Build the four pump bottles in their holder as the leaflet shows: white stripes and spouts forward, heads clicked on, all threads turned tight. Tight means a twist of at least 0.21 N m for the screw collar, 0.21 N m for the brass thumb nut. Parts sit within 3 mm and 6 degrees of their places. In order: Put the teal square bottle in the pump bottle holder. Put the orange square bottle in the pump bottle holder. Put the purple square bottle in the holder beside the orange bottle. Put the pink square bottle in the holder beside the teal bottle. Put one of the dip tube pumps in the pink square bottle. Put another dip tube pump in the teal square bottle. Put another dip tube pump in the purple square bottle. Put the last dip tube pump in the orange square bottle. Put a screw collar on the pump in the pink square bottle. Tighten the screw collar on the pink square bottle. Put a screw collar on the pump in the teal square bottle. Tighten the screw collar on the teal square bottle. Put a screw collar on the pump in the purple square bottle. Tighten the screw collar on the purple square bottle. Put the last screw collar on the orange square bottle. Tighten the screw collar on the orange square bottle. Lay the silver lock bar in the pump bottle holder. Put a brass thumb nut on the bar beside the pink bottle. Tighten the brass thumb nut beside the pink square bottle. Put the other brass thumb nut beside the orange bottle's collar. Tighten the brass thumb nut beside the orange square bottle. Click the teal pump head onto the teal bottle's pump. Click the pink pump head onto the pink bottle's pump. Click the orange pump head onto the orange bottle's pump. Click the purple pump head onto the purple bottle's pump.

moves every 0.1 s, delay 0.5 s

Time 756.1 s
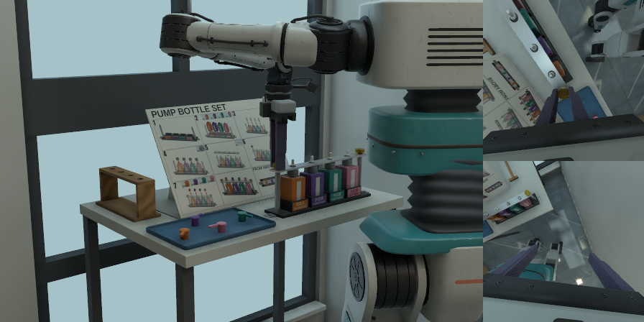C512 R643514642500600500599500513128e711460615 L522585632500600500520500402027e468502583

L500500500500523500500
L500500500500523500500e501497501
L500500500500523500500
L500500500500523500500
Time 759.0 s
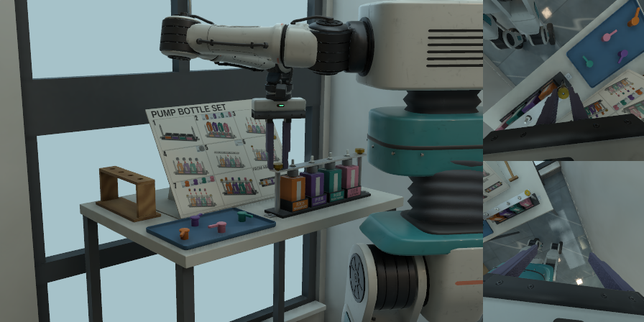C512 R643514642500600500599500513128e711460615 L522585633500600500401500489026e468503583

hold
hold
hold
L500490500
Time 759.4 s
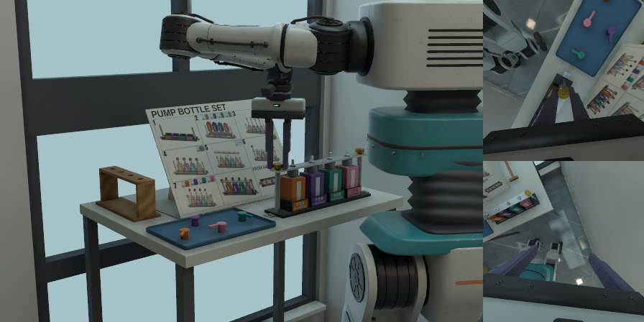C512 R643514642500600500599500513128e711460615 L522585633500600500403500524034e468503583

L499479499500499500500
L496470497500495500500
L492468494500490500500
L486482489500481500500
L479503485499473500500
L474524481499467500500
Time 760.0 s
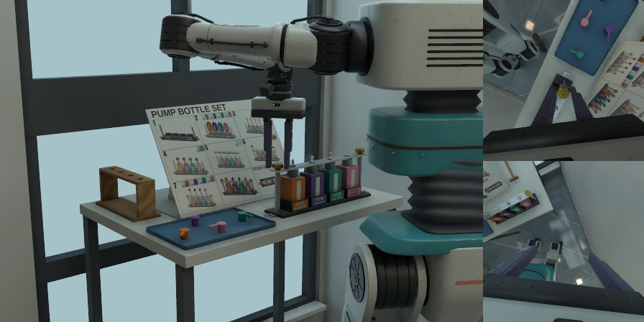C512 R643514642500600500599500513128e711460615 L522584633500600500403500525035e468502582

L472537480500463500500
L472542480500463500500
L474542481500466500500
L479539484500473501500
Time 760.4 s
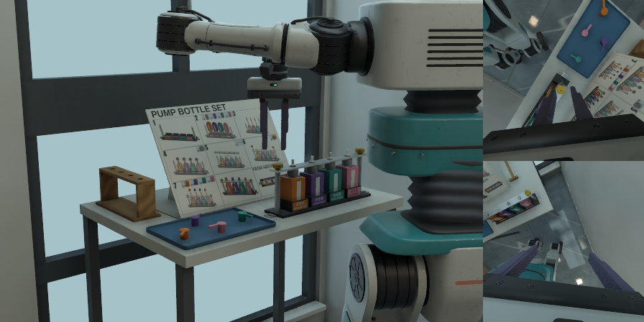C512 R643514642500600500599500513128e711460615 L518572630500600501400500509035e466502575

L484534488500480501500
L491526493500488500500
L496517497500494500500
L499508499
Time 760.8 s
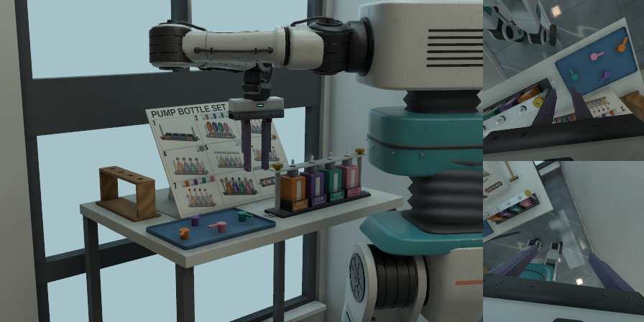C512 R643514642500600500599500513128e711460615 L507586621500600500410501457035e465508559

hold
L500500501
hold
hold
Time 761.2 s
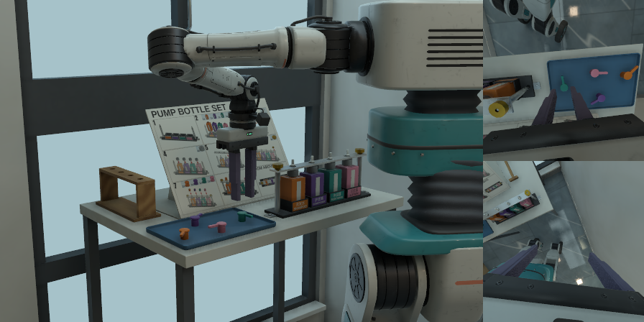C512 R643514642500600500599500513128e711460615 L499601616500600500428500431035e465510553

hold
L500506500
L500512500
L500515500
L500514500
L500512500
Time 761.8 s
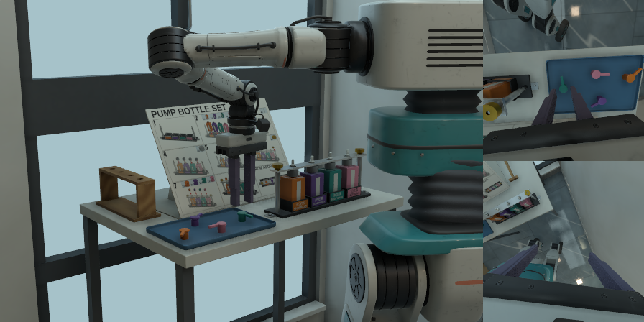C512 R643514642500600500599500513128e711460615 L499604616500600500429500429035e465510554

L500510500
hold
L500502500
hold
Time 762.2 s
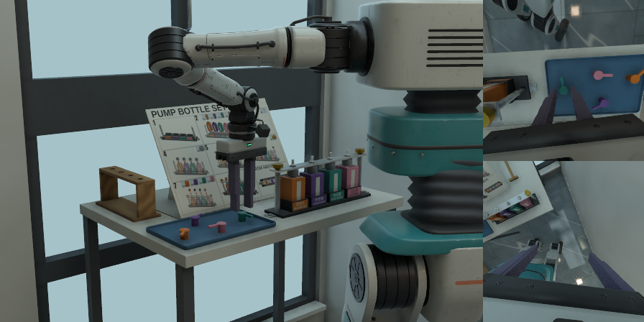C512 R643514642500600500599500513128e711460615 L499608616500600500429500429035e465510556

L500500500500500500465
hold
hold
hold
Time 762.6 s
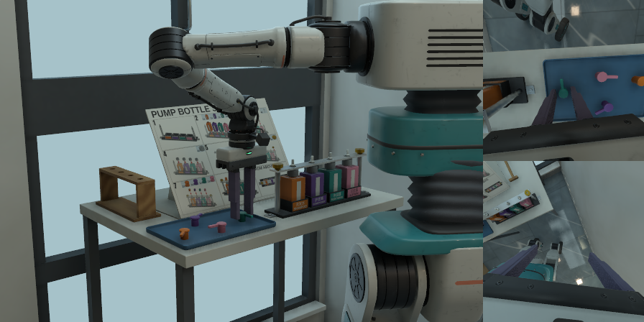C512 R643514642500600500599500513128e711460615 L499612616500600500429500429035e465511558

hold
hold
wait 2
L500489500
L500477500
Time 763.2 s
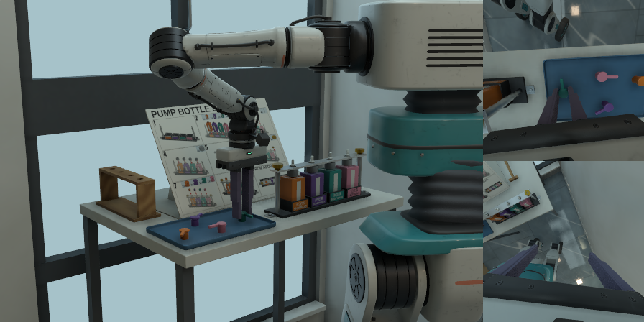C512 R643514642500600500599500513128e711460615 L499612616500600500429500429022e465511558

L501463500
L502451502
L506446506
L513447511499501500500
L524455521
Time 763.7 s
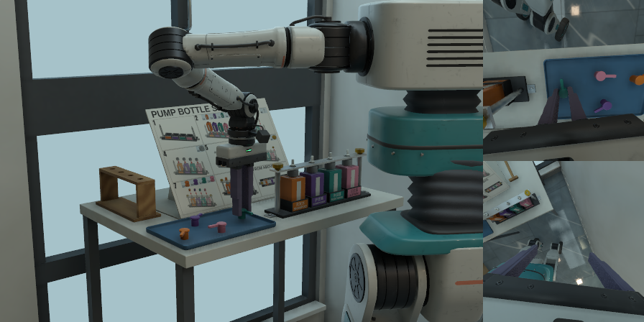C512 R643514643500600500599500513128e711460615 L499609616500600500429500429021e465510557

L534465529499502500500
L540478535e504481563
L543488538500502500500e510478565
L544494540e516481563
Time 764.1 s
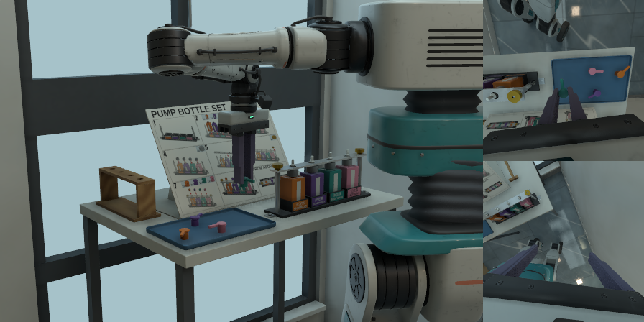C512 R643514642500600500599500513128e711460615 L501588618500600501429500429021e466509551

L545495540501502499500e523486560
L545495539
L545495539501502499500
L545496540501502499500
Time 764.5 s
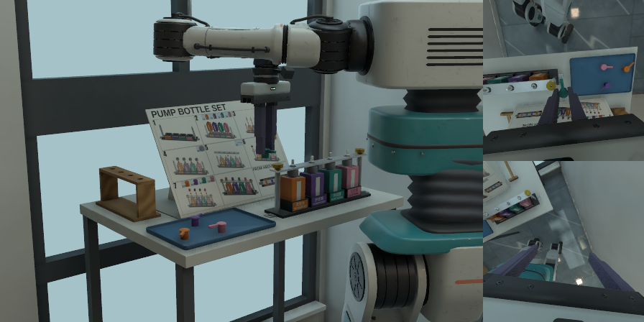C512 R643514643500600500599500513128e711460615 L516574631499600499427499431021e465504572

L544497539501502499500
L540498536501502499500
L534502531
L523506521501501500500e524500519
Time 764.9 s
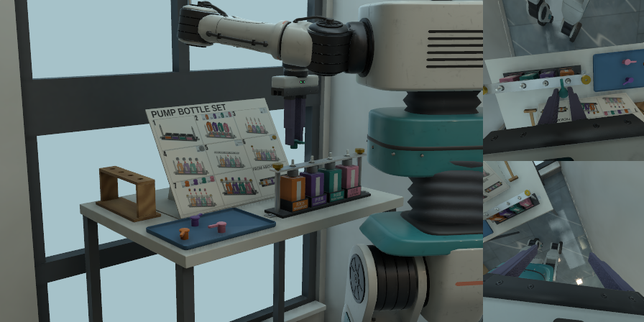C512 R643514642500600500599500513128e711460615 L536572648499600499426499433021e475497600

L513508512
L505506506
hold
hold
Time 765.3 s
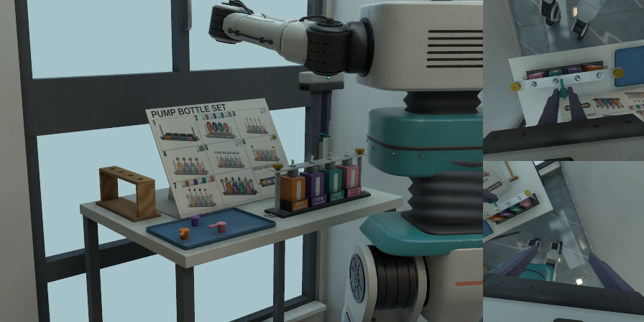C512 R643514642500600500599500513128e711460615 L554571665500600499424499435021e492495620

hold
L500501495
L500502490
L500502488
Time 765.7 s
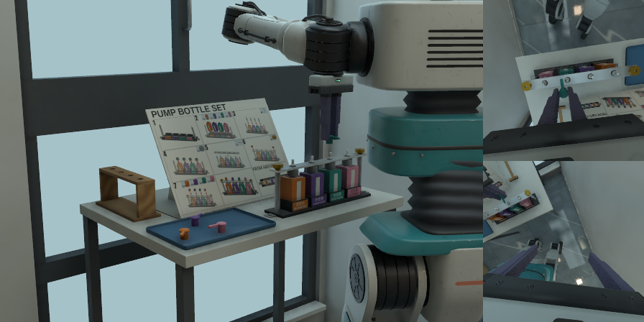C512 R643514642500600500599500513128e711460615 L559573669499600500423500436021e499496626

L501503489
L501506492
L500508495
L499508497
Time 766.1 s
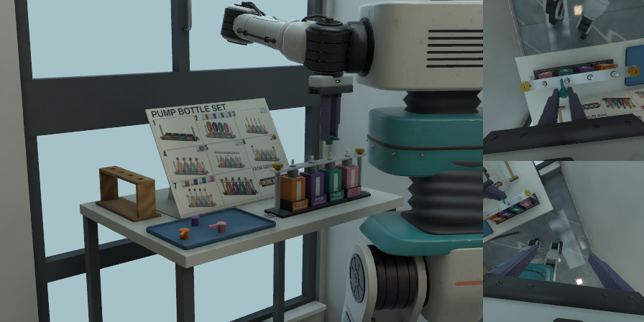C512 R643514642500600500599500513128e711460615 L559574668500600500423500436021e499496625

L500508499
L500508500
L501507500
L500507500
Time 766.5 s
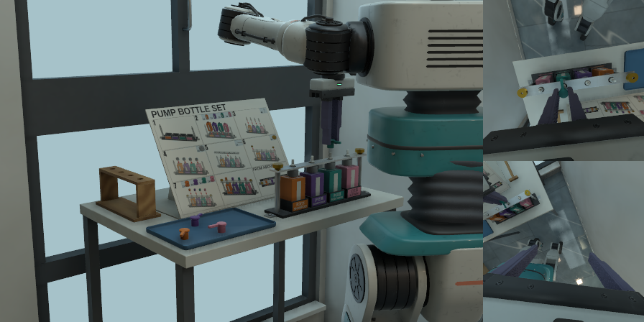C512 R643514642500600500599500513128e711460615 L559576664500600500423500436021e497497624

L500507500
L500508500
L500510500
L499511500
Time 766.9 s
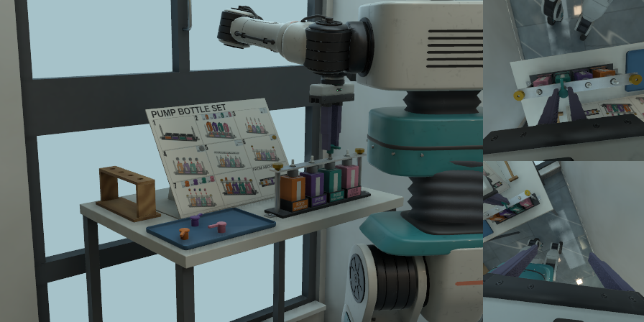C512 R643514642500600500599500513128e711460615 L559579663499600500423500436021e497498624

L500509500
L500505500
L500501500
L500498500
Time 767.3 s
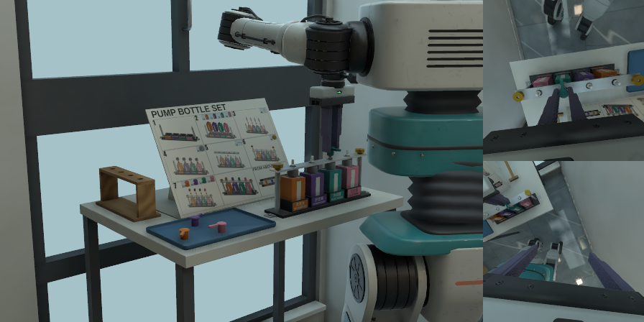C512 R643514642500600500599500513128e711460615 L559580663499600500423500436021e497499624

L500496500
L500496500
hold
hold
L500499500500500499500
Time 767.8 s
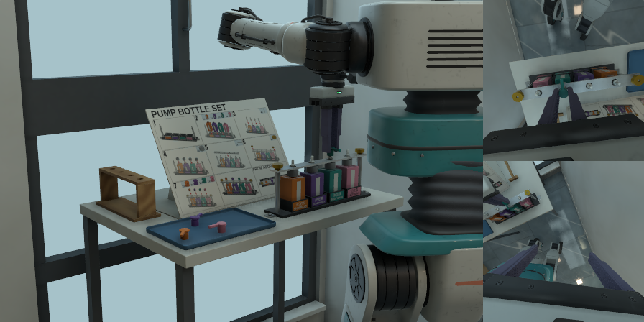C512 R643514642500600500599500513128e711460615 L559580663499600500423500436021e497499624

L500500500500500499513
L500501500
hold
hold
L500501500
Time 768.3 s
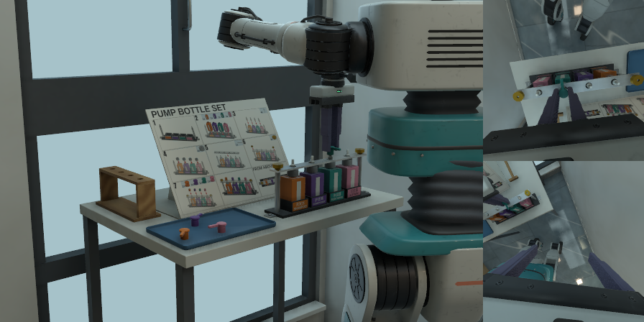C512 R643514643500600500599500513128e711460615 L559580663500600500423500436021e497499624

hold
hold
hold
hold
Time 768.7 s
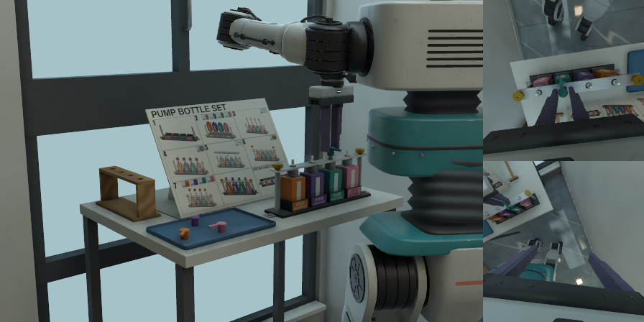C512 R643514642500600500599500513128e711460615 L559580663500600500423500436035e496499624

L500490500
L500478500
L499463498
L495454495500498500500e495476491
L486457488500492500500
L477469479500486501500
